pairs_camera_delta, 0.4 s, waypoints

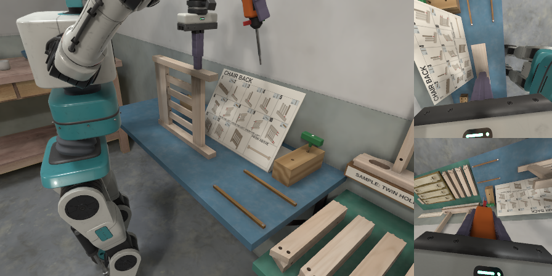R 118 -286 604, 42 77 47, -26 -40 88, 42. L -32 -253 914, -2 87 49, -79 29 -54, 0. Base. Camera 563, 1 -87 -49

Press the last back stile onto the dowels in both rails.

R: position x=+0 y=+0 z=+0 rotation rx=+0.0 ry=+0.2 rz=-0.3 grip=-10 | L: position x=+0 y=+8 z=+4 rotation rx=-0.2 ry=+0.7 rz=-0.2
